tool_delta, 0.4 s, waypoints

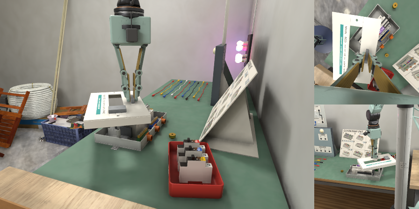R -86 177 653, -1 100 -1, 97 1 24, 11. Base. Camera 1202, 0 31 95, 100 0 0

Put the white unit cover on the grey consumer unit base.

R545550506499501552489 B500500500
